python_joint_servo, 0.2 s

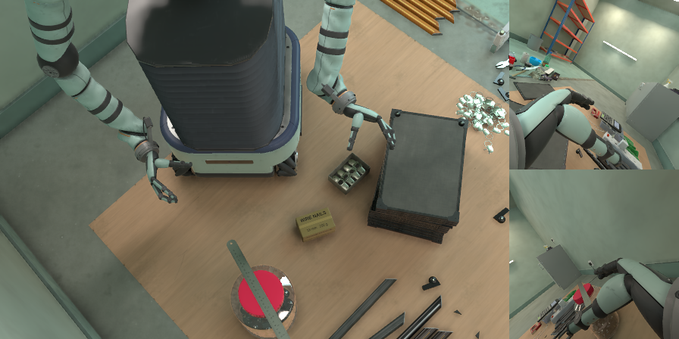R joints 28 26 -72 51 32 73 45, 365 -89 357, 29 95 -12, 96 -28 7, 81, tips 13 -10 103, 18 89 104, 3 90 105. L joints -13 15 -16 81 53 74 27, 294 380 413, 98 7 -18, 7 -100 0, 81, tips 13 10 103, 18 -89 104, 3 -89 105. Torso joints 38. Camera 910 252 1649, -41 -11 -91, -5 99 -10
right.servo_j([0.483, 0.448, -1.257, 0.897, 0.552, 1.275, 0.782])
right.gripper.move(0.081)
right.move_thumb(0.013, -0.010, 0.103)
right.move_index(0.018, 0.089, 0.104)
right.move_middle(0.003, 0.090, 0.105)
left.servo_j([-0.221, 0.270, -0.286, 1.419, 0.927, 1.286, 0.464])
left.gripper.move(0.081)
left.move_thumb(0.013, 0.010, 0.103)
left.move_index(0.018, -0.089, 0.104)
left.move_middle(0.003, -0.089, 0.105)
torso.move(0.038)

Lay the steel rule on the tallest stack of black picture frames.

right.servo_j([0.482, 0.449, -1.256, 0.899, 0.549, 1.277, 0.782])
left.servo_j([-0.219, 0.269, -0.286, 1.417, 0.925, 1.287, 0.464])
